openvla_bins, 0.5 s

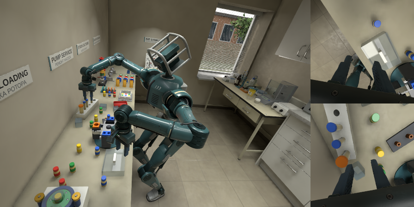R -509 -38 1130, -14 87 47, 99 12 7, 36. L -157 221 702, -14 86 48, -79 -39 48, 44. Base. Camera 762, 14 -87 -48

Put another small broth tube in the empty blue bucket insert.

84 119 158 127 133 132 84 128 128 128 128 128 128 102 128 128 128
